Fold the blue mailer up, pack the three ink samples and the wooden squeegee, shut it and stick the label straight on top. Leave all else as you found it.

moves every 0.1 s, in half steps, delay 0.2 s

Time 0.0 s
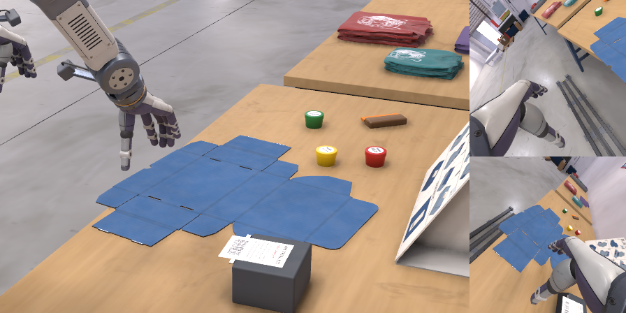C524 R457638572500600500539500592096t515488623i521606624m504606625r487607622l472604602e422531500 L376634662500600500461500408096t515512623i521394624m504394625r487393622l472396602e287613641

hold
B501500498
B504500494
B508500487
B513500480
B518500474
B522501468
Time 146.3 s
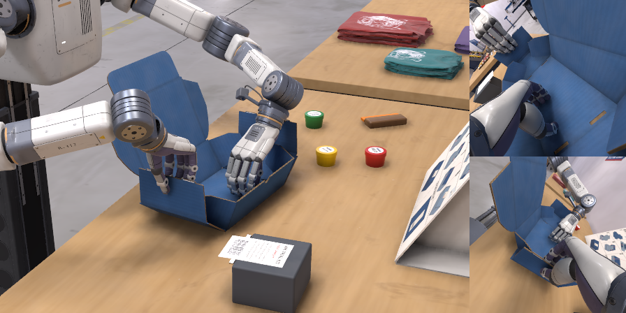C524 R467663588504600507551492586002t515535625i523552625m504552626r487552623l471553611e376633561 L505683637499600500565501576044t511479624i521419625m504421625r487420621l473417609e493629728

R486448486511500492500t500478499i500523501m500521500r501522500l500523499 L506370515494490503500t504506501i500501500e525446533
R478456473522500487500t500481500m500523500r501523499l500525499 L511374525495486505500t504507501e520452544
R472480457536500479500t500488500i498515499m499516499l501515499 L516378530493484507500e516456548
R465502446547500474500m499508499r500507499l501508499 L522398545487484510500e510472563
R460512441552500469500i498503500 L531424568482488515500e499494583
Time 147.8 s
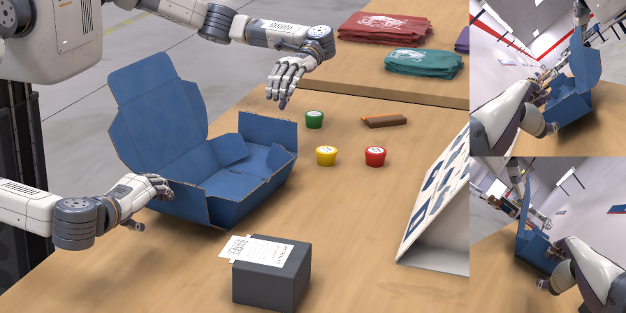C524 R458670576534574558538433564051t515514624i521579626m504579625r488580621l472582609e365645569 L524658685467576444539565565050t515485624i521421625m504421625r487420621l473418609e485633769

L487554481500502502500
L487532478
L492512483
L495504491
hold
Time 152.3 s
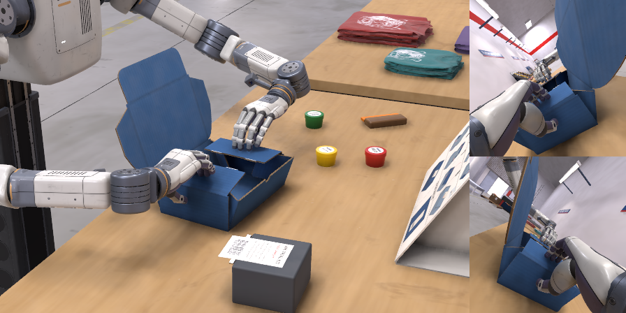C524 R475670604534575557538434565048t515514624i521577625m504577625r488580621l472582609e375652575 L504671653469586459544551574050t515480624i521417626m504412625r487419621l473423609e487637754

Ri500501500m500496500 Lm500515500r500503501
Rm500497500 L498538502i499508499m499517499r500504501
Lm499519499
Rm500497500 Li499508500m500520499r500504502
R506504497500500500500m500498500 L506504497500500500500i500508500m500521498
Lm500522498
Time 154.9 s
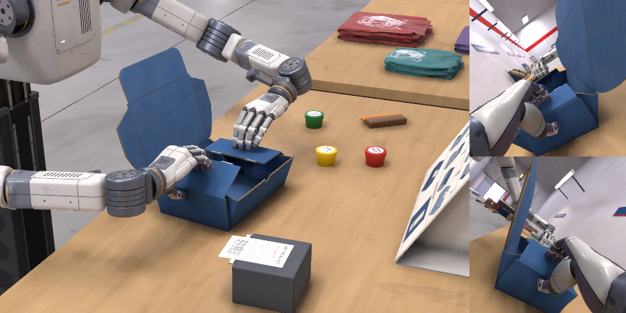C524 R474667604536570561535429561051t515513624i521579625m504579625r488580621l472582609e374653576 L503670651468587462544549575047t515485624i522424626m504423623r488424621l473418609e488637752

Li499498500r499497500
Li500498500m501516501
Rt500502500 Lm501515502r500499500
Lt500496501m500514503
Lm500513503
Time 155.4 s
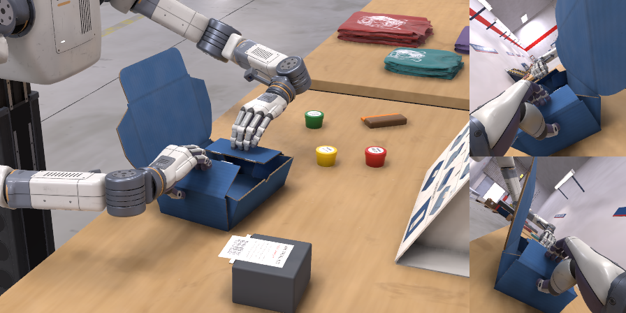C524 R474667604536570561535429561051t515514624i521579625m504580625r488580621l472582609e374653576 L503669650469587462544548576049t515488625i521421626m504426623r487420622l473418609e488637752

Rm500500501 Lt499495500m500511504
Lm500510505
R511508494t500502500 Lt499495500m500508505
R513508494 Lt499495500m500508505
Lm499507505
Rt499502500 Lt499496499m499506505
R507508495m500500499 Lm499505505
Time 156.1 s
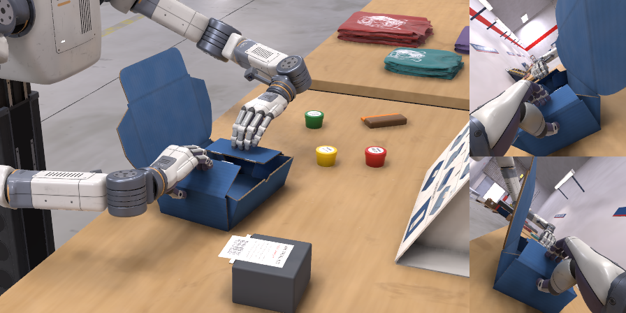C524 R475667604536570561535429561050t516514624i521579625m504580626r488580621l472582609e375653576 L503669651469587462543548576047t515486625i521421626m504425624r487420622l473418609e488637752

Lt500497499m499504505
hold
R502506488 L496554503514500500500m500503505
R499508480502500500500m499499500 L501550508510500499500t500499500m500502505
R497508474t499501500m499498500 L504546514508498499500m500502504e496502513
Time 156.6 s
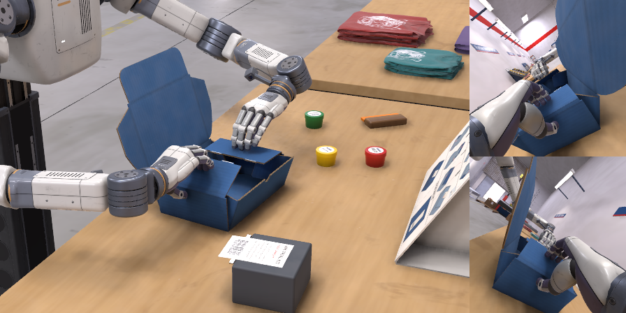C524 R475667604536570561535429561050t515515624i521579625m504580625r488580621l472582609e375653576 L503669651469587462543549576046t515484624i521421626m504424625r487420622l473418609e488637753

R495508476502500500500t500499500 L504540516506498499500t500502501m499504503
R498512482495500505500 L501536510t500502500m499506502
R501520494487500510500 Lt500502500m499511500
R506524501481500513500m501497500 L498530500m500513499
R506526503480500513500 L500530500510500501500m500514498
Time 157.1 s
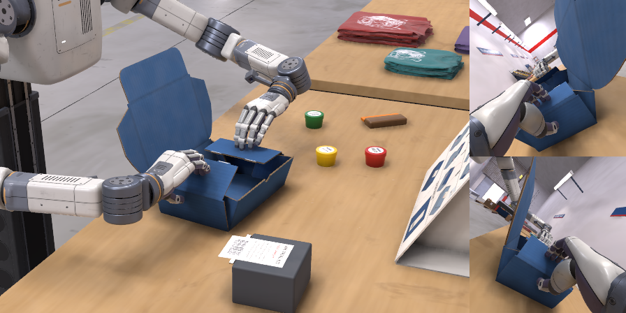C524 R473668599536572560536430562050t515515624i521579625m503581625r488580621l472582609e374652574 L505670654471586457542551575052t515485624i521421626m503414629r487420622l473418609e486638756

R509524509483500510500m501494500 L503526504501500504500m501514498
R512522515m500491499 L505520509487498508500m501516497
R515522520495500507500i500495500m500488499 L508512513477496511500m501516497
R515518520m500486499 L508504517473494512500m501516496
R515516522495500505500i500494500m500485499 L508502513481496509500
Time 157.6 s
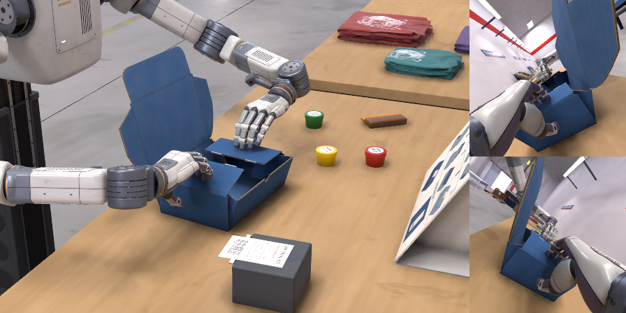C524 R475671601531579552540439569055t515515624i521583625m504587626r488580621l472582609e375650573 L505671655468581451540559571051t515485624i521421626m503417628r487420622l473418609e483642758

R515516522i500495500m500486498
R515520522m500489499 L504504499m500504498
R515524524m500492500 Lm500501499
R513524520 Lm500500499
R510526515i499501501m500498503 Lm501498500
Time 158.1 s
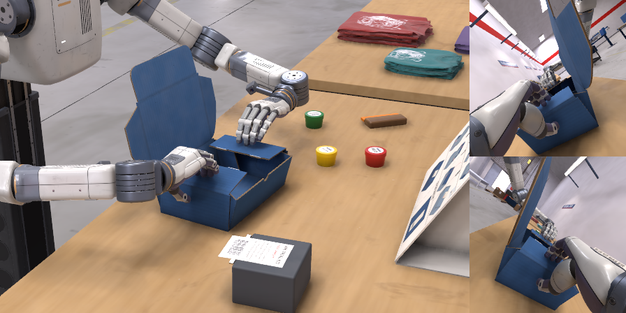C524 R477670605531580551540440569046t515515624i521577625m504575623r488580621l472582609e377651574 L505670656466573441535568564046t515486624i521421626m504428624r487420622l473418609e481644758

Rm500502505 Lm501497500
Ri500502501m499504506 Lm500496501
Ri500501500m499507506 Lm500496501
Ri500501499m499506505 Lm500497501
Ri500501499m499505505 Lt501500500m500498500
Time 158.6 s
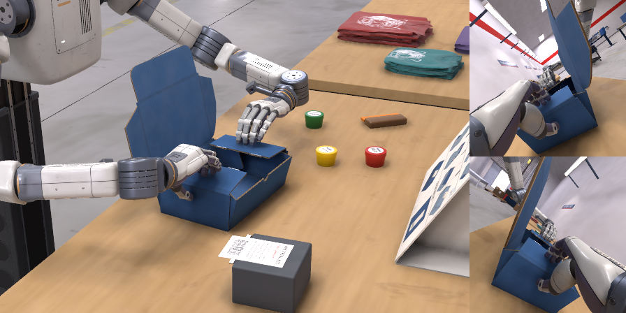C524 R478670606532580551540440570046t515514624i521578626m504573623r488580621l472582609e377652575 L505670656466574442535568565048t514486624i521421626m504424625r487420622l473418609e481644759

Rm499504504 Lm500498500
Rm499504504
Rm500503503
Rm500503503 L504504499m499499501
Lm499500501
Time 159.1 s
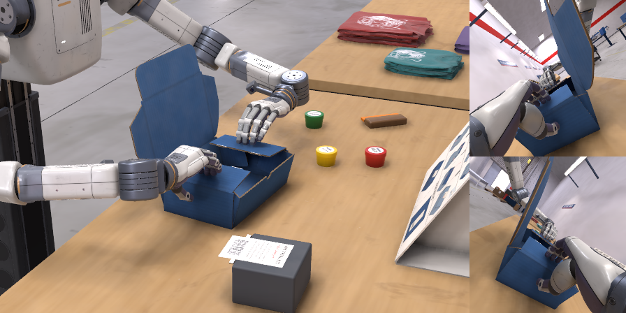C524 R478671606532580551540440569050t515514624i521579625m504579625r488580621l472582609e377652575 L505670656466574442535568565051t515486624i521421626m504420625r487420622l473418609e481644759

hold
Rm500500502 Lt500499501m500501500
L504510499508502497500
L504528499531506490500m500501500
Rm500499501 L504542497551510487500t500498500e540454481
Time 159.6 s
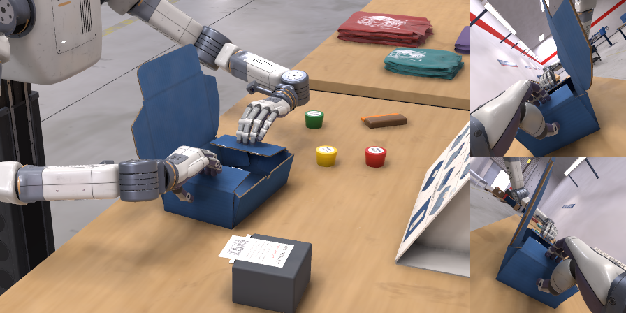C524 R478671606531580551540440569051t515514624i521579625m504581626r488580621l472582609e377652575 L505671656466575443536566566051t515486625i521421626m504419626r487420622l473418609e481644758

Re503496496 L503542494557512490500t500499500m501504500
Rm500498501 L501550492554510497500t500500499m500507501
Rm501497501 L499556492538506501500m500509501
Li500504500m499510502r499503501
Rm502496500 Li500504499m499511502r499503502
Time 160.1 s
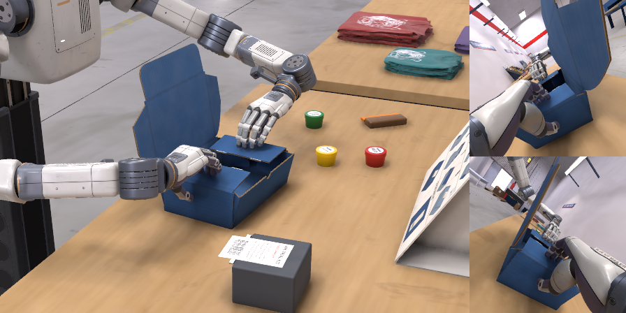C524 R478671607531580550540441570051t515514624i521579625m503582626r488580621l472582609e377651574 L506671657468590470545542579053t515485625i521419626m505415623r488418620l473418609e490633753

Rm502495500 Lm499512503r499503502
Rm502494500 Li499504499m499512503r499504502
R501508494508498499500 L496558499514500500500m498513503r498503503
R494490483523496489500i501499500m502493499 L496552503508498499500m498514503r498503502
R490482467528498486500m501493499 L497544504502496500500r498503502
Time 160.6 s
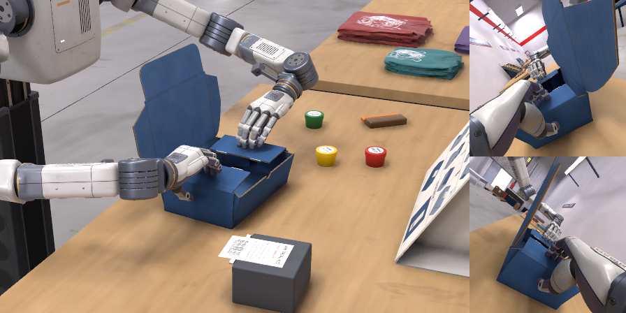C524 R478671607532579552540439569052t515515624i521580625m504582627r488580621l472582609e377652575 L506670656468590469545543578051t515485624i521422625m505417624r488420621l473418609e490634753

R484486458519498491500m500496499 L498536502498496500500m499515502
R488502467502500500500 L498532502500496500500i500501500m499516501
R498516486489500508500i499500500m499500499 Li500500501m499516500
R506526501481500513500 Li500499501r500500499
R509528505478500515500m499500500 Li501498500m500516498r501498499
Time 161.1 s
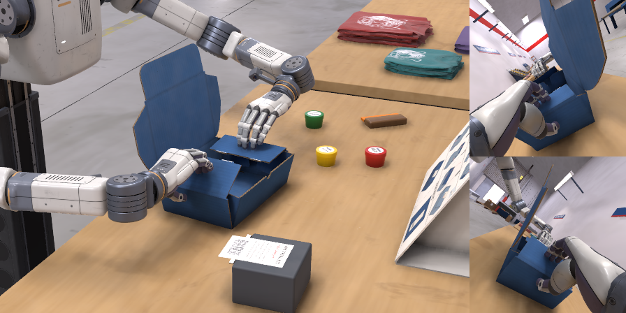C524 R474668601536571561535430562048t515515624i522579625m505576625r488580621l472582609e374652575 L506671657470586460543550575050t515485624i520423625m504418627r486422623l473418609e487637757

R509524507481500513500m500499500 L502528500508498501500m500517498r501498499
R511522511m500495500 L502524502500498502500
R514522516m500492500 L504522501500498502500m501518497
R517522518497500504500i500496500m500490500 L504520501502498502500
R517516518i500495500m499489499 Lm501510496
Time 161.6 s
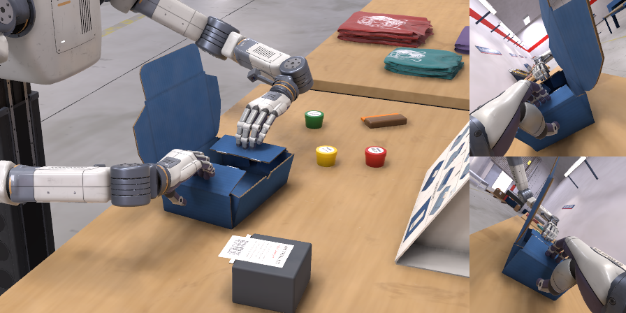C524 R475671603531580552539440570054t515514624i521582625m504585625r488580621l472582609e376651574 L506671657470585458542552574049t515485624i521421625m503423627r487420622l473418609e486638758

R515514518m499488499
R513514520i500496500m499489499 Lm501503498
R515516522497500504500 L504504501m501500499
R515518518m499494501 L507500505493500505500m500498499
R510520513i500501500m499498502 L507494509479498509500m500496500
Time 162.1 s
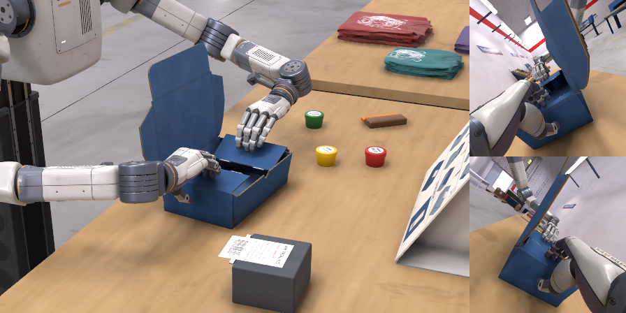C524 R478671607531580551539440570046t515514624i521577625m504575623r488580621l472582609e378652575 L506672657470586459542551575044t515485624i521421625m504431624r487420622l473418609e486638758

Ri500502500m499500503 L508488511469496512500m500495501
Rm499502504 L510486511466494515500m500494501
Rm500503504 L509490509473496512500m500495501
Ri500501500m500504504 L506496503485498506500m500495501
Rm500504504
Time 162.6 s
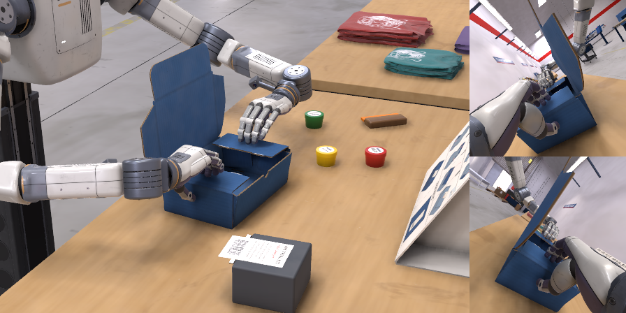C524 R479671608530581551540441570047t515514624i521578625m504574623r488580621l472582609e379652575 L507669659465573441535568564048t515485624i521421625m504424624r487420622l473418609e481644760

Lm500497501
Rm500501502 L502504500
Rt501501500m500499501
Rm500498500
Rm500497500 L502504500
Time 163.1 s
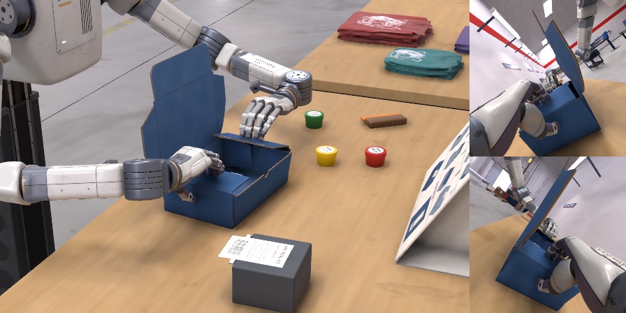C524 R479672608530581551540441570052t515514624i521579625m504582627r488580621l472582609e379652575 L507669659464570438534571561050t515485624i521421625m504419626r487420622l473418609e481645759

L504506499m499501500
Rm501496499
Rm501495499
L502502500m500502500
R501514504498500502500m500494499
Rm500493499 L500504498504500499500
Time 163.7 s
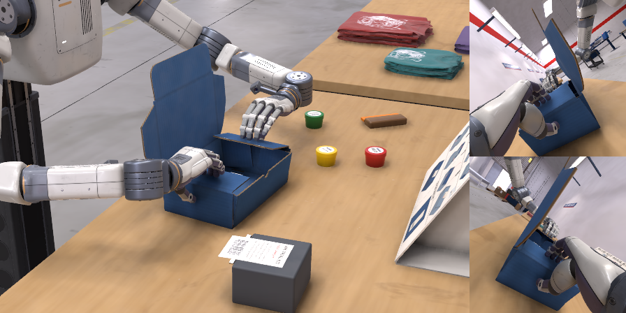C524 R479672608530581550540441570052t515514624i521580625m504582626r488580621l472582609e379652575 L507669659464570438534571561050t515485624i521421625m503419626r487420622l473418609e481645759

L499516494515502494500m501502499e512484500
Rt500502500i500499500m501496499r500496500l500495500 L499528490529504488500e522474497
Rt500506500i500497500m500497500 L498534488537504487500e527470490
Rt500508500i500496500 L496534486541506489500m500502500
L496530486543510492500
